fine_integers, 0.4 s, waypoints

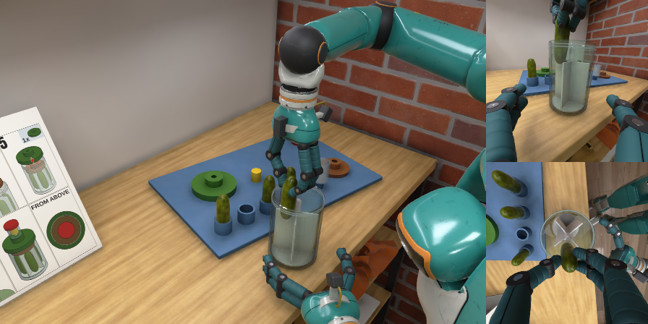R 370 -154 180, -1 7 -100, -86 51 5, 16, tips 0 -16 146, 12 17 147, -12 18 146. L 319 -95 62, 51 -86 -3, -86 -51 1, 122, tips 0 70 145, 12 -69 147, -12 -69 147. Base. Camera 265 471 609, 25 -81 -53, -95 -31 2
37034,-15386,18027,-15425,27038,1081,1598,0,-1573,14558,1151,1658,14685,-1152,1811,14646,31861,-9504,6222,16166,-9117,15666,12167,0,6980,14543,1151,-6922,14683,-1152,-6872,14656,0,0,0

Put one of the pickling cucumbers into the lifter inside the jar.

36977,-15412,16357,-15423,27033,1079,155,0,-878,14322,1152,1083,14518,-1151,1343,14493,31843,-9530,6234,16163,-9116,15669,12157,0,6980,14543,1151,-6896,14690,-1151,-6877,14650,-7,-9,-1
